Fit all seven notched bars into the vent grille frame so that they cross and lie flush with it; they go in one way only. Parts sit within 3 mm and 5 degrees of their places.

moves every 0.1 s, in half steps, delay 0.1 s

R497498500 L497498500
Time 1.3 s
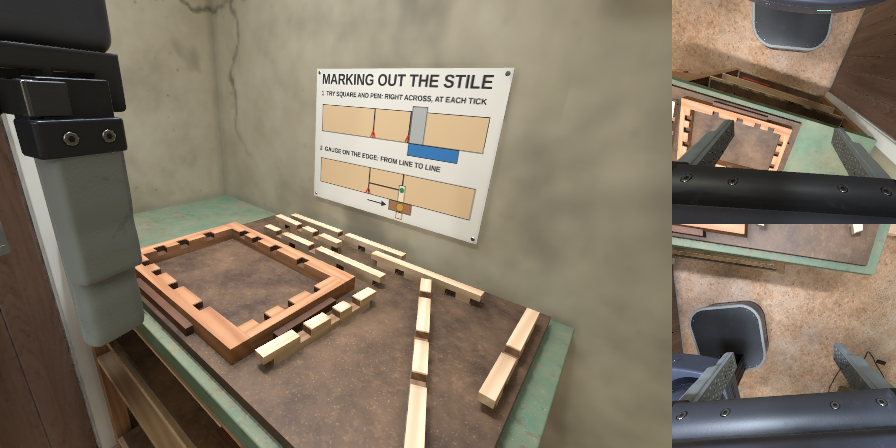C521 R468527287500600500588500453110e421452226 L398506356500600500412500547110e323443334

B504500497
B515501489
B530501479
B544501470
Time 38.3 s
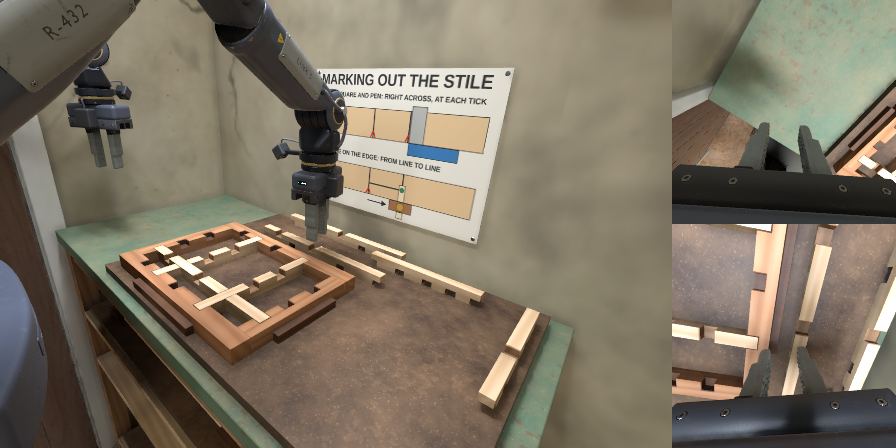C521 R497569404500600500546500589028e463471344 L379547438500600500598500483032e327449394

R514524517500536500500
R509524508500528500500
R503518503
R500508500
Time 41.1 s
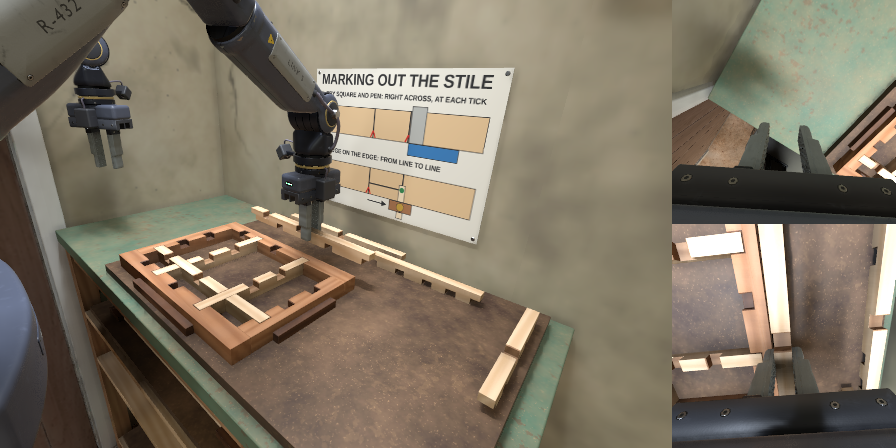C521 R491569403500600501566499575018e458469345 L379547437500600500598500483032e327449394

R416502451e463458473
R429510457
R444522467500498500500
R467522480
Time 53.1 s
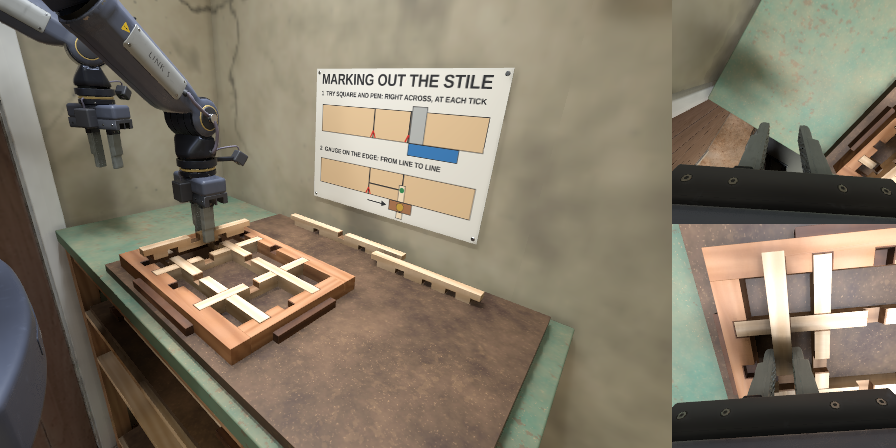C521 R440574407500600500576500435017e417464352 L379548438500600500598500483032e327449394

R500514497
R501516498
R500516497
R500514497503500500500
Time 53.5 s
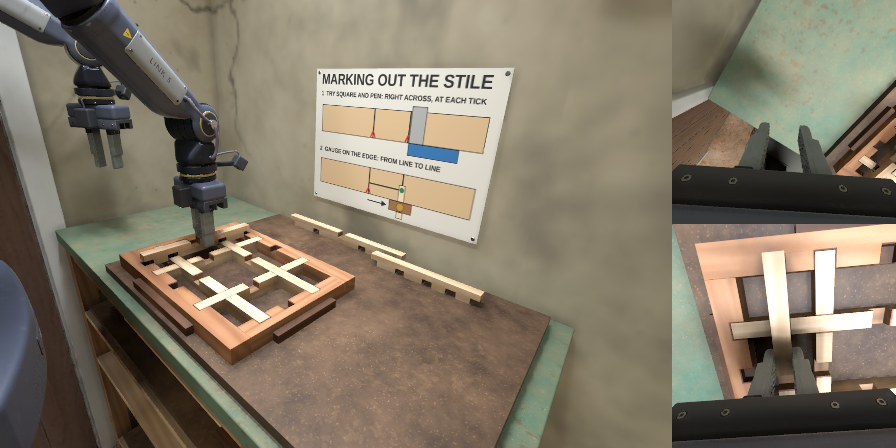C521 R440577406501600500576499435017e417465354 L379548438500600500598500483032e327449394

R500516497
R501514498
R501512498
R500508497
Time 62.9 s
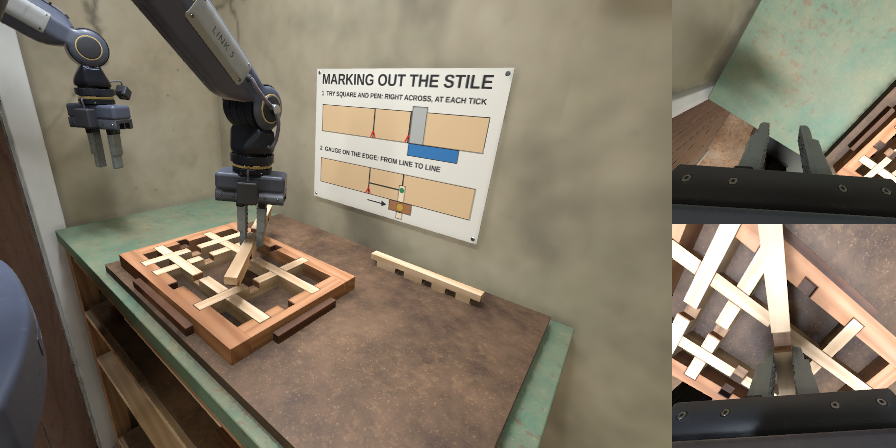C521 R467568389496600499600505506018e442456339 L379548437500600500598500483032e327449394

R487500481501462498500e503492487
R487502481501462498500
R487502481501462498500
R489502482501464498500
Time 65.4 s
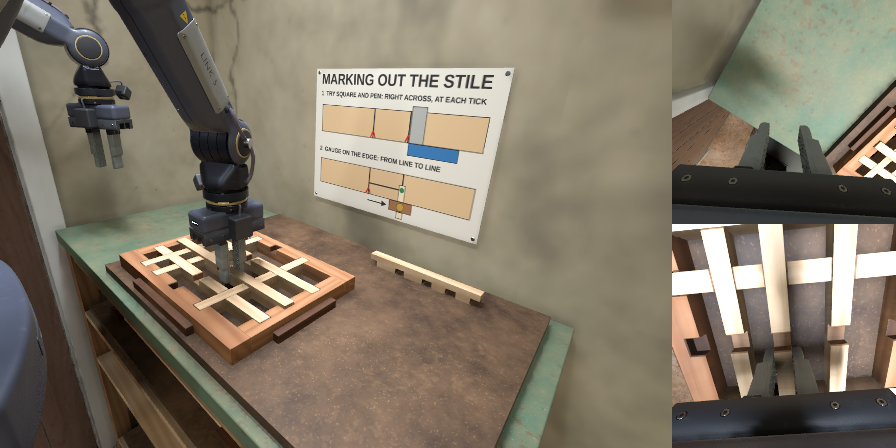C521 R461581381500600500565500576018e448458338 L379548438500600500598500483032e327449394

R500504497
hold
hold
R500504497500500500514
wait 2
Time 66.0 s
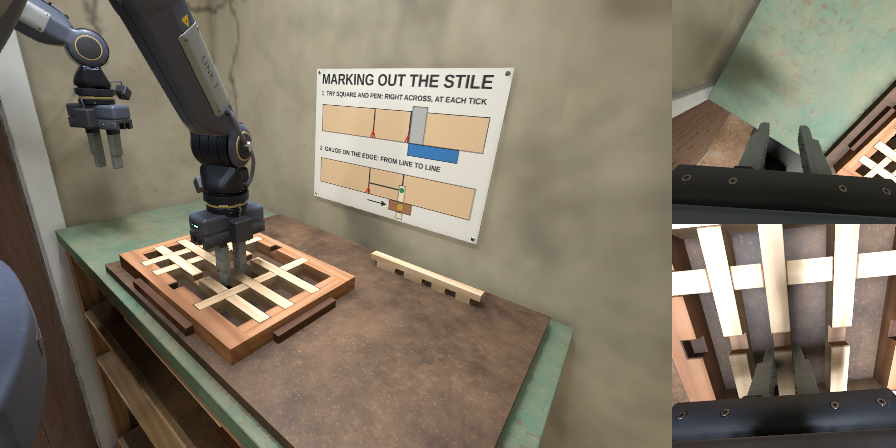C521 R461582381500600501565499576018e448458338 L379548437500600500598500483032e327449394

hold
hold
hold
R500482497
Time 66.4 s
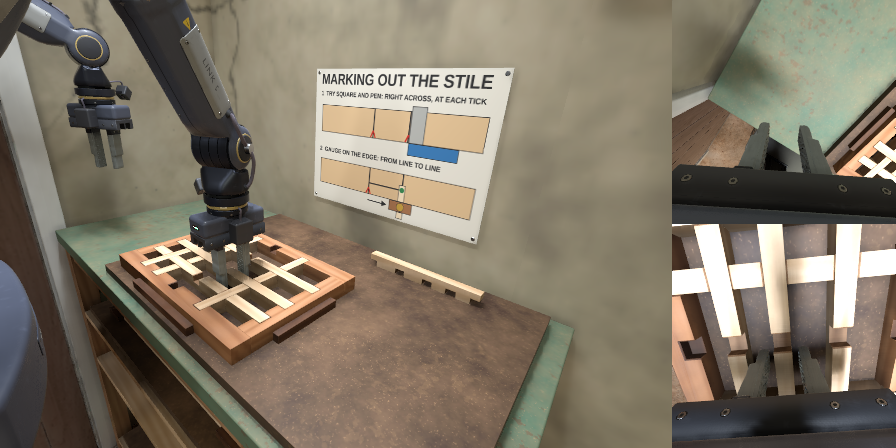C521 R461582381500600500565499576032e448459339 L379548438500600500598500483032e327449394

R501452498
R520434501
R553434506e510484464
R584454509e527502481
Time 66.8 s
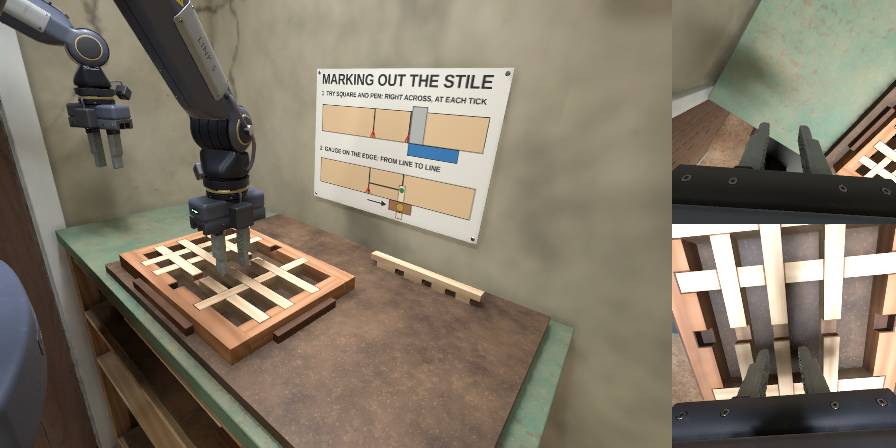C521 R463574381500600501565499576032e447455333 L379547437500600500598500483032e327449394

R601472511e539516497
R606490512
R607496513
R603500512
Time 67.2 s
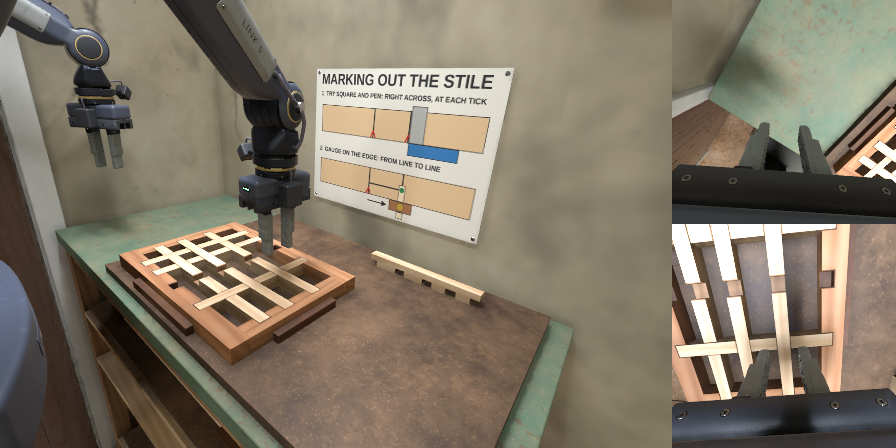C521 R483567384500600500565500576032e455457331 L379547438500600500598500483032e327449394

R609498512
R607498513
R607500513
R606500512
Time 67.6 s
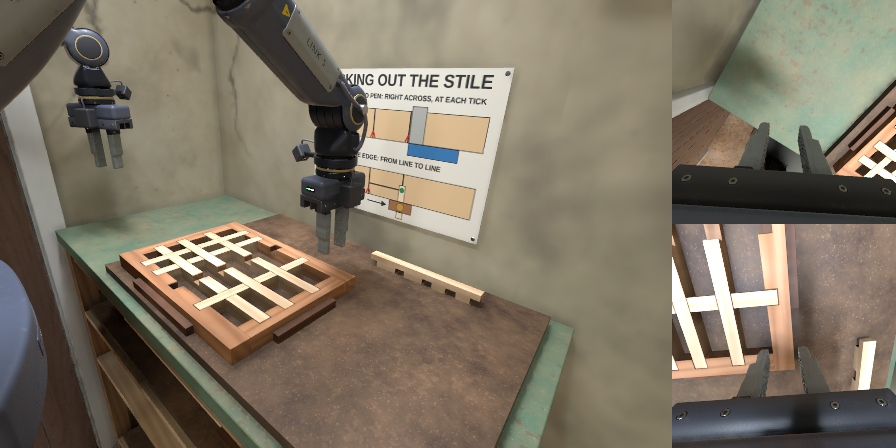C521 R506567387500600500565500576032e466466334 L379547437500600500598500483032e327449394

R604500511
R603502512
R605510514
R590520512
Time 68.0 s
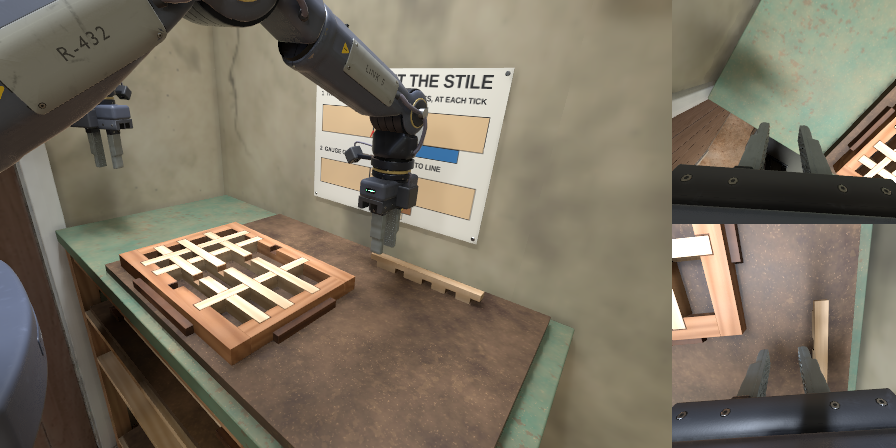C521 R529567389500600500565500576032e477481338 L379547437500600500598500483032e327449394

R562530508
R533528505
R511520502
R500508500
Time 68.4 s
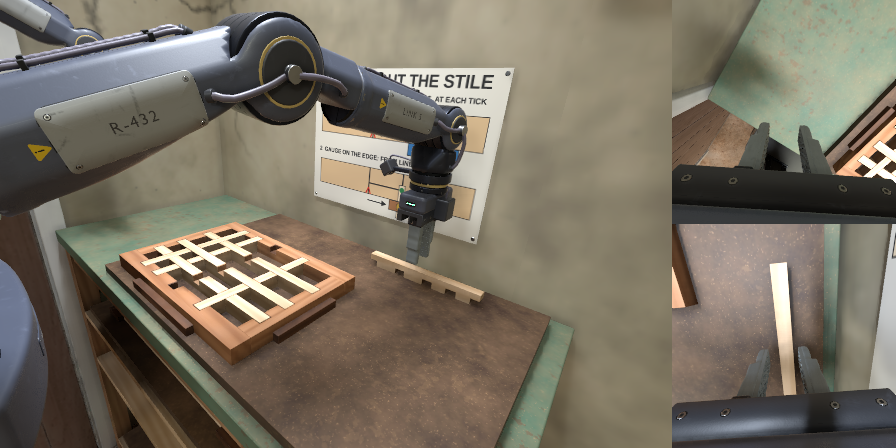C521 R544573391500600500565500576032e485499342 L379547437500600500598500483032e327449394

R498502499
hold
hold
R497514500
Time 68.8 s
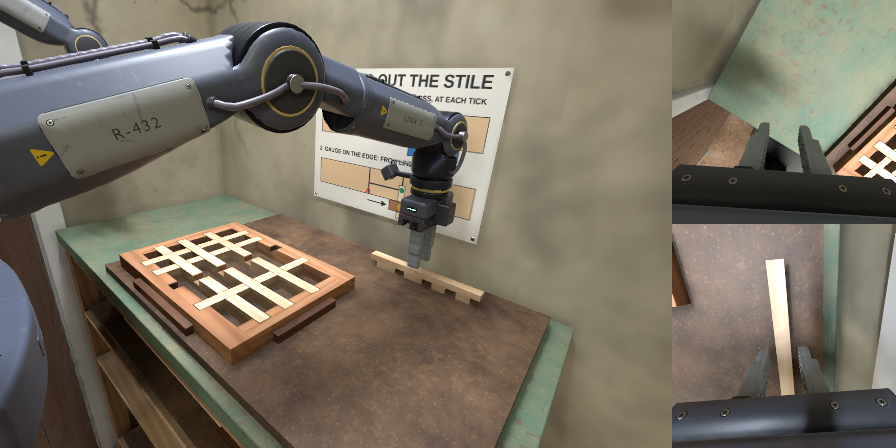C521 R544575391500600500565500576032e485500342 L379547437500600500598500483032e327449394

R497530500
R498536499
R498530499
R498516499
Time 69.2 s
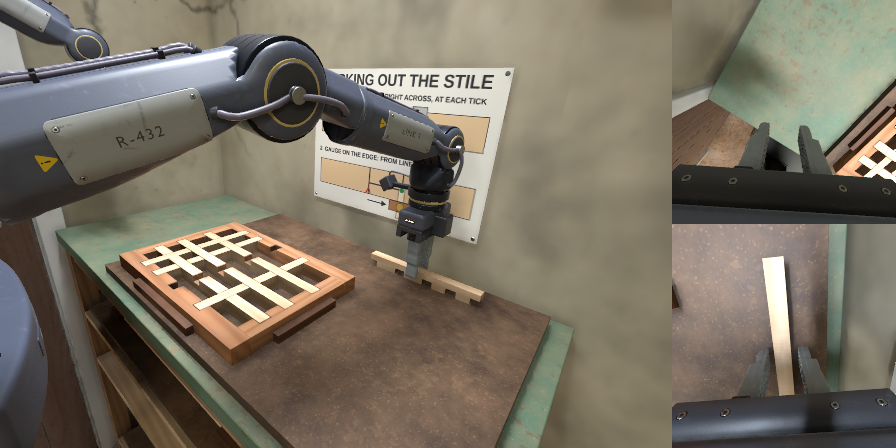C521 R544581392500600500565500576032e485503342 L379547437500600500598500483032e327449394

hold
hold
R498498496499500502468
hold
R498498499
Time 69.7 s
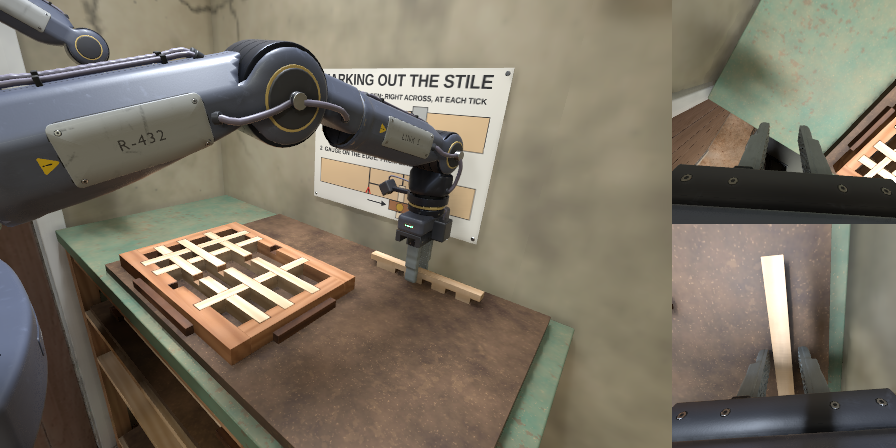C521 R544582392500600500565500576032e486504343 L379547437500600500598500483032e327449394

hold
hold
hold
R498494499
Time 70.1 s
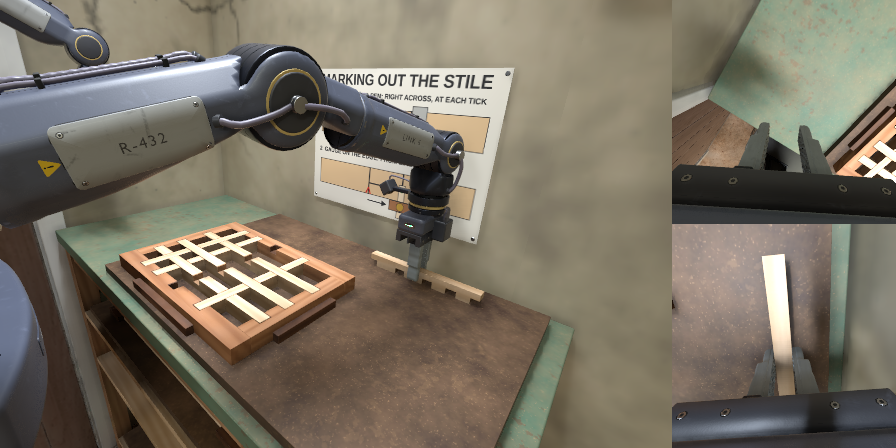C521 R544582392500600500565500576018e486504343 L379547437500600500598500483032e327449394

R498468499
R494440498501502498500
R476436498501514498500
R454450498500528500500
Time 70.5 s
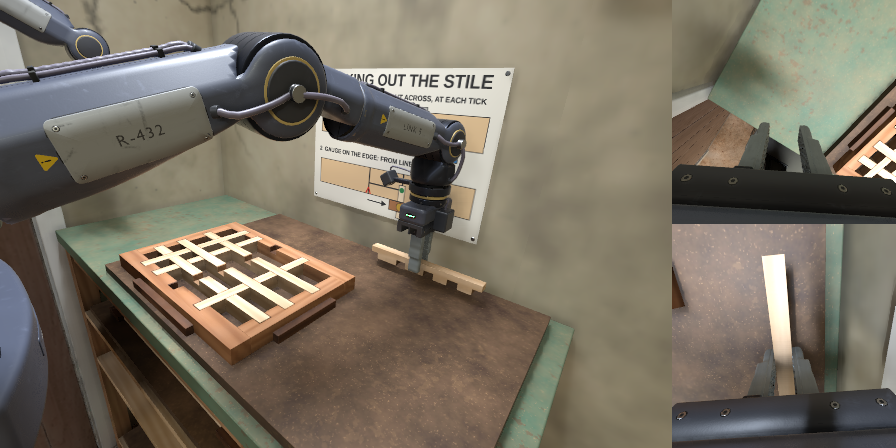C521 R544576392500600500566500576017e485500342 L379547437500600500598500483032e327449394

R436466498499536502500
R426480497500538500500e456426499
R426492494500536500500e453438502
R427496495500536500500
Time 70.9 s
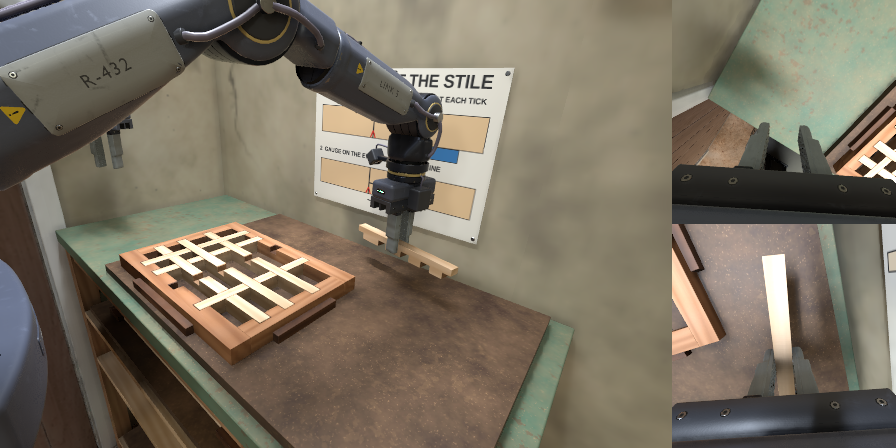C521 R531568392500600500582499557017e477483341 L379547437500600500598500483032e327449394

R425498496499538502500
R423498497500538500500
R423498497502538501500
R426498497500538500500
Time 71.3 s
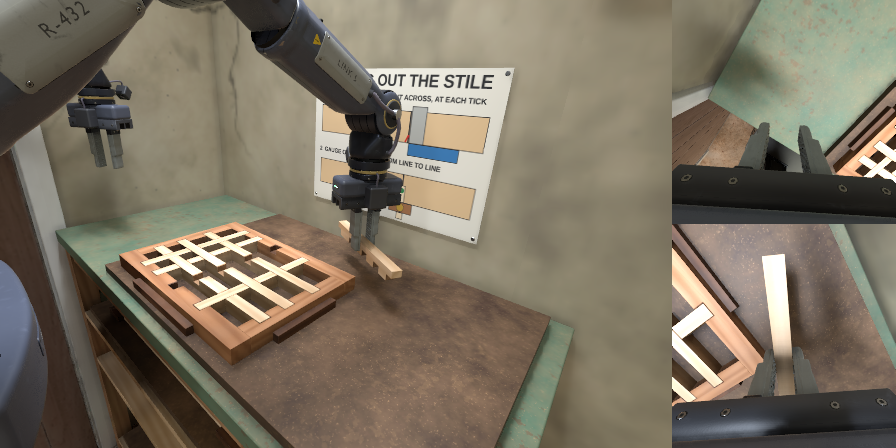C521 R515568391500600500595499532017e467472341 L379547437500600500598500483032e327449394

R426498497500538500500
R425498496500540500500
R425498496500540500500
R423500497499538502500
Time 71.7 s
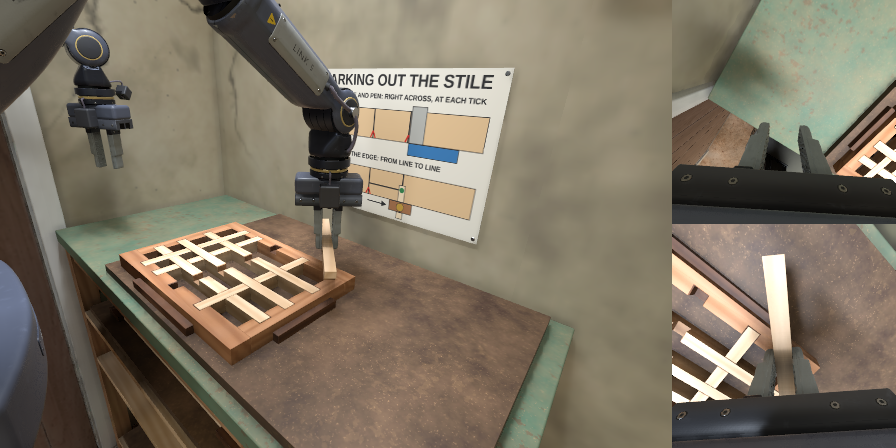C521 R499568391501600501600499503017e457465340 L379547437500600500598500483032e327449394

R426500497500538503500
R426498497502538501500
R425498496500538500500
R425500496500538500500
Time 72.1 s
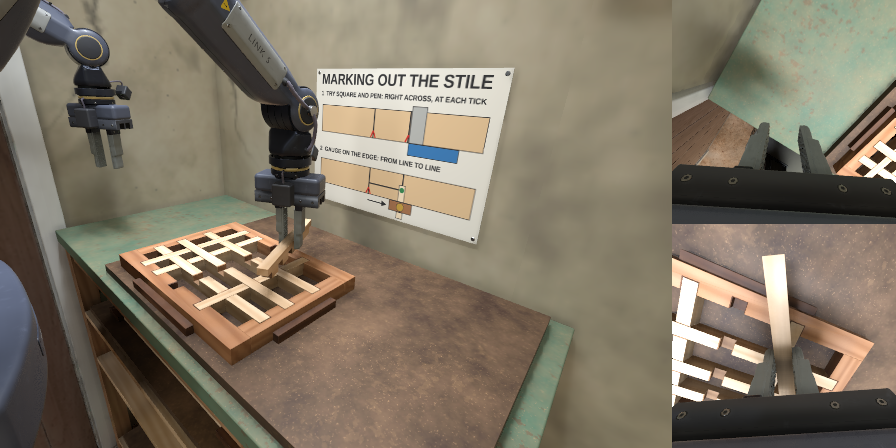C521 R483568390500600501597500474017e447460341 L379547438500600500598500483032e327449394

R426504497500538500500e443490511
R429510497499536502500
R440518496499536502500
R456524496500532500500
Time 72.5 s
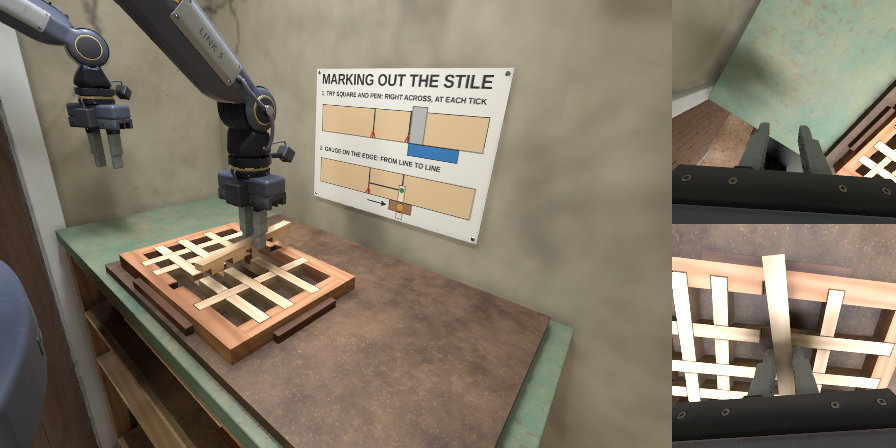C521 R467570390500600500585500448017e435457342 L379547438500600500598500483032e327449394

R476520498500520500500
R491512498
R500506497
R500502497
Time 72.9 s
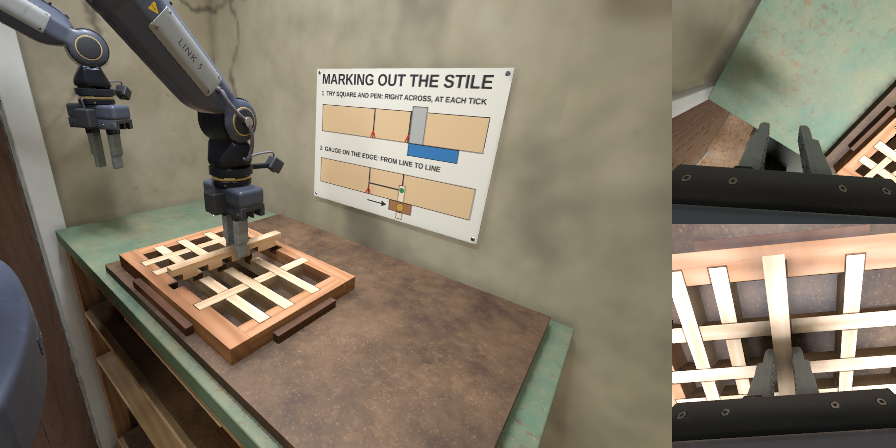C521 R461574390500600500576500435017e430458345 L379548438500600500598500483032e327449394

hold
hold
R500502497
R500506497501502498500
R500512494
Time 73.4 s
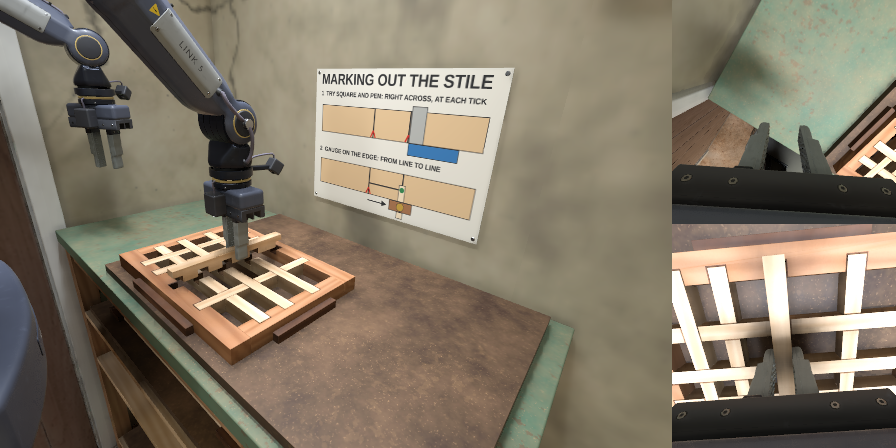C521 R461574390500600500576500435017e431459345 L379548438500600500598500483032e327449394

R500516497
R500518497
R498516499
R498514499
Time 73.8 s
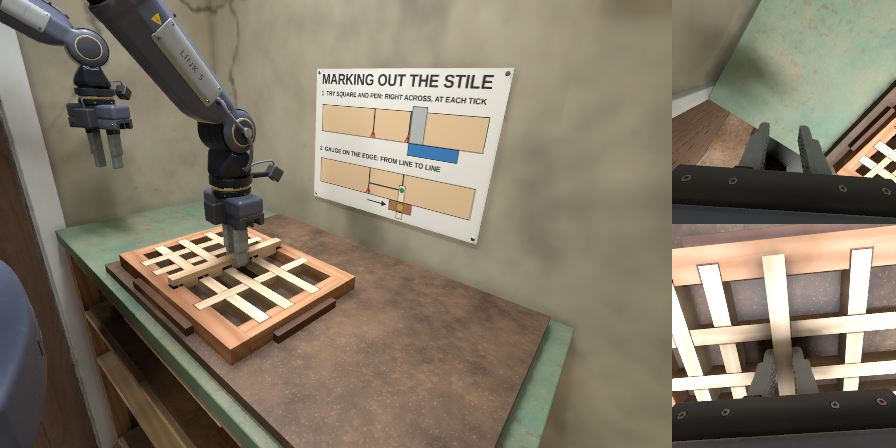C521 R461578390501600500576499435017e431460347 L379548438500600500598500483032e327449394

R500514497
R501512498
R501510498
hold
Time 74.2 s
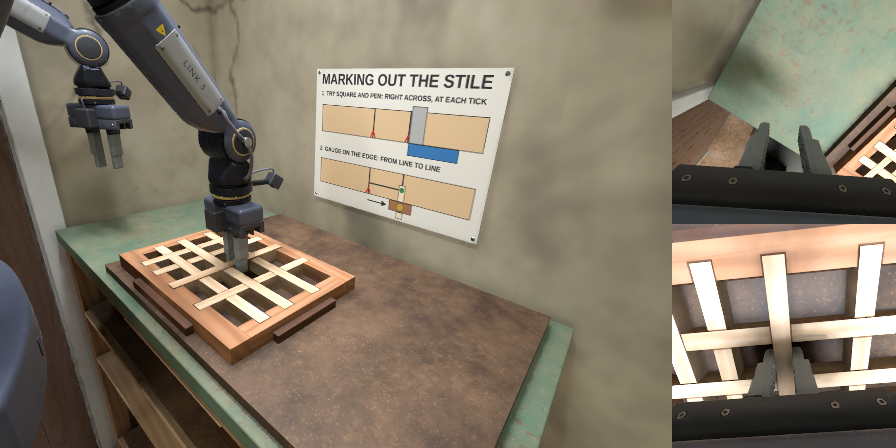C521 R461581390501600500576500435017e432462349 L379548438500600500598500483032e327449394

hold
R500504497502500501515
hold
hold
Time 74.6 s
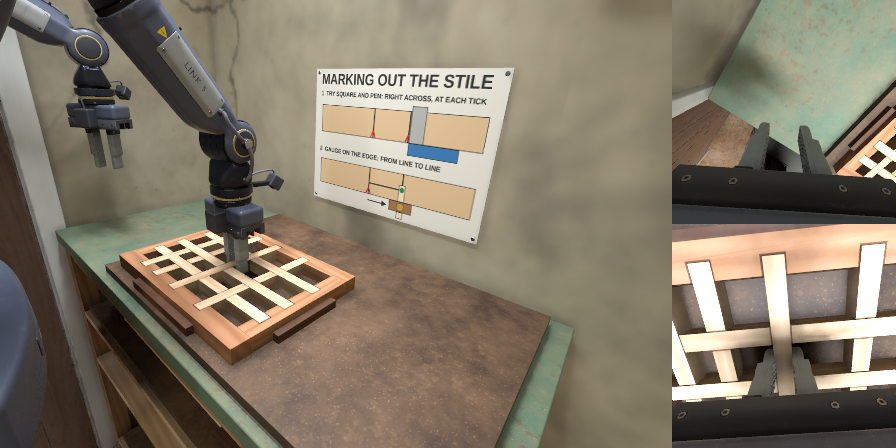C521 R461582390500600500576500435017e432462349 L379548438500600500598500483032e327449394

hold
hold
hold
hold
hold
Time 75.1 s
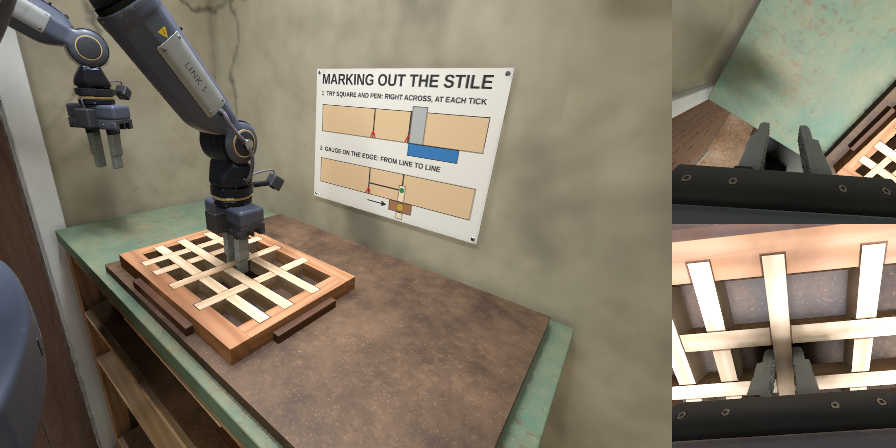C521 R461582390500600501576500435026e433462349 L379548438500600500598500483032e327449394

R500492497
R500466497
R502438494
R510424477
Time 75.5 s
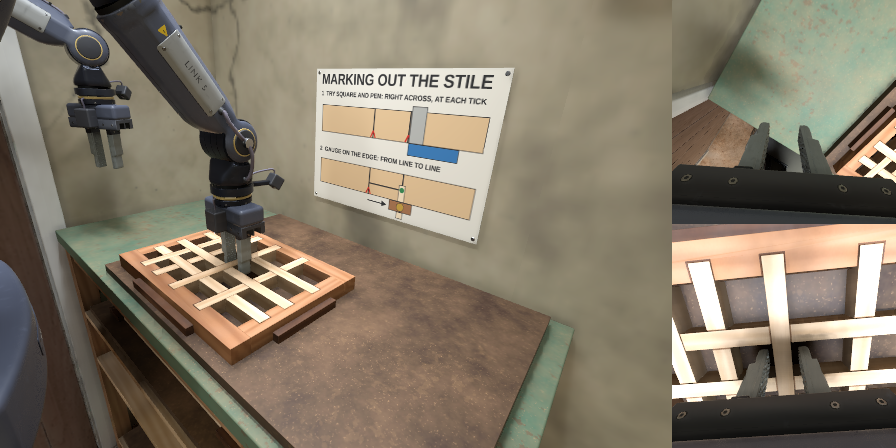C521 R461580389500600501576500435032e432461348 L379548438500600500598500483032e327449394

R519426453
R529434435
R534446427e505464433
R535452422
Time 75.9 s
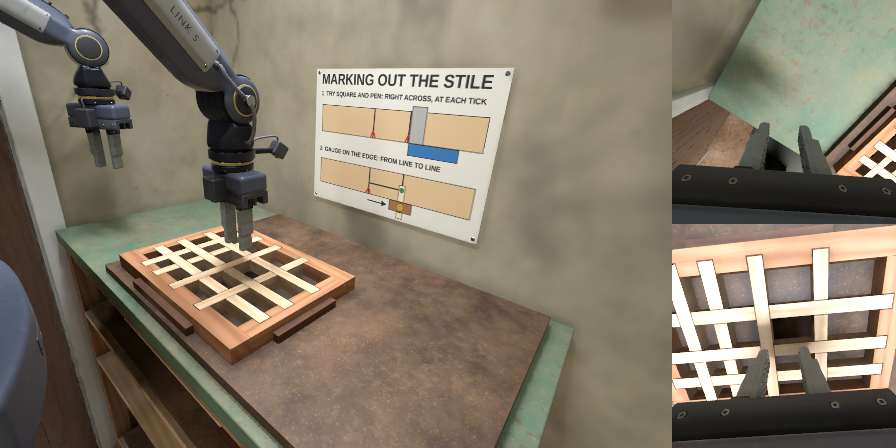C521 R464564381500600501576501435032e432451334 L379548437500600500598500483032e327449394

R534456424498500499500
R531462434
R523472449
R513482469
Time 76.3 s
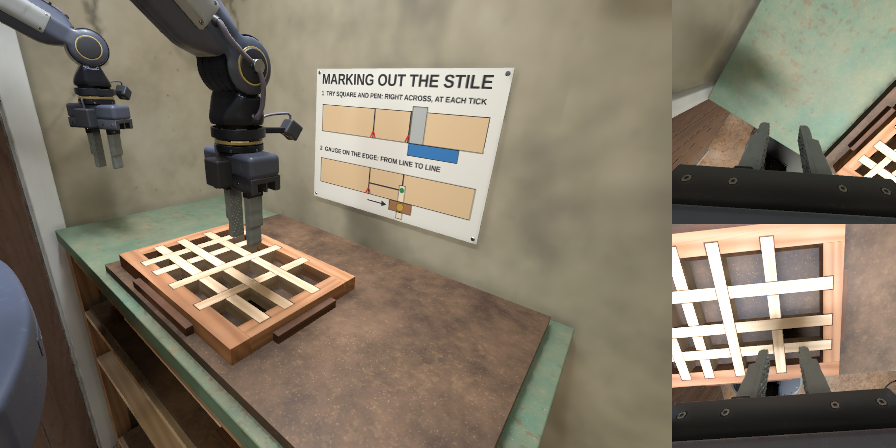C521 R472555366500600501576500435032e434445319 L379547437500600500598500483032e327449394

R505488488
R500492497
hold
hold
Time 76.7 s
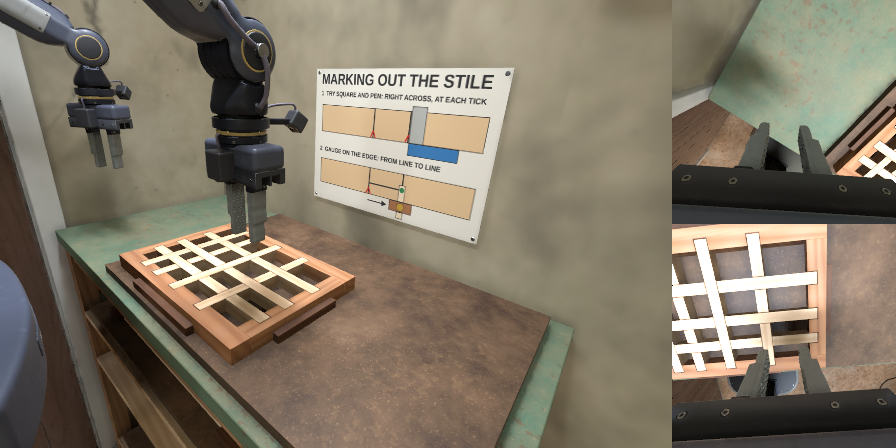C521 R473552362501600501576500435032e434444315 L379547438500600500598500483032e327449394

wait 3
R500500500
hold
R498500499
hold
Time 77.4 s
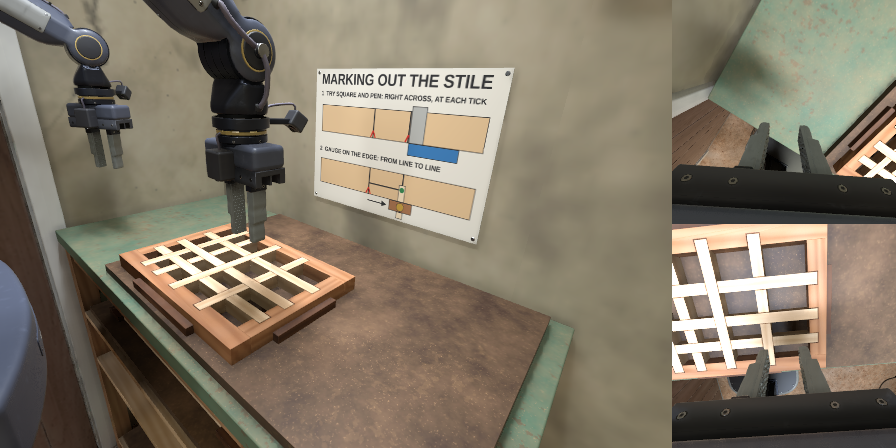C521 R473552362501600500576500435032e434444315 L379547437500600500598500483032e327449394

hold
hold
hold
hold
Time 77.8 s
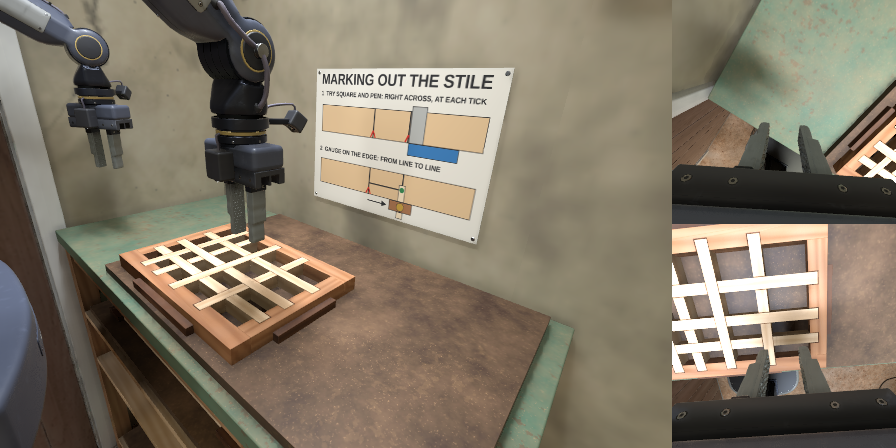C521 R473552362501600500576500435032e434444315 L379547437500600500598500483032e327449394

hold
hold
hold
hold
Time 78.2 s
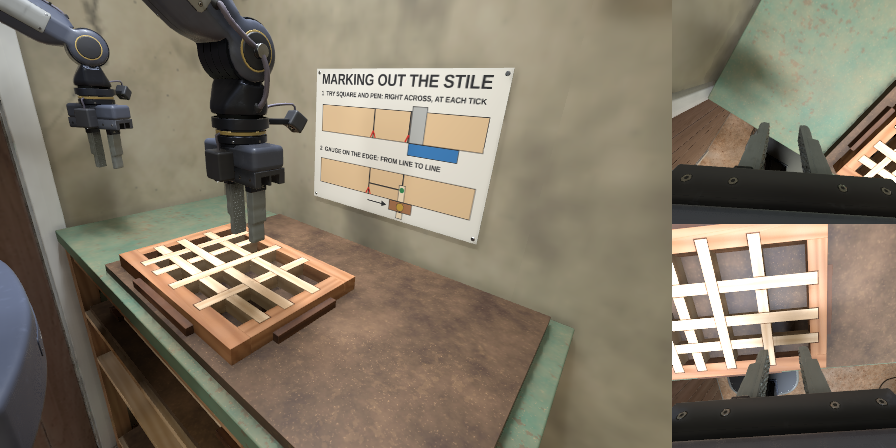C521 R473552362501600500576500435032e434444315 L379547437500600500598500483032e327449394

done
